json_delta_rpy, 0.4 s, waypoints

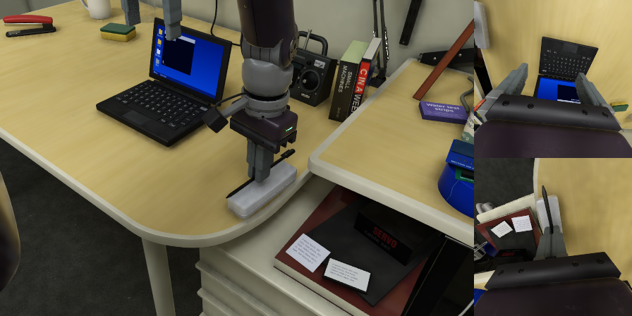R 505 -91 63, -1 0 -100, 11 99 0, 5. L 543 180 235, 0 0 -100, 0 100 0, 94. Camera 84 -355 482, 63 46 -62, 61 -79 2

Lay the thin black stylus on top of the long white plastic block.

{"right": {"position": {"x": -0.1, "y": -0.1, "z": -18.2}, "rotation": {"roll": 0.0, "pitch": -0.3, "yaw": 0.0}, "grip": 0.01}, "left": {"position": {"x": 0.0, "y": 0.1, "z": 0.0}, "rotation": {"roll": 0.0, "pitch": -0.1, "yaw": 0.0}}}
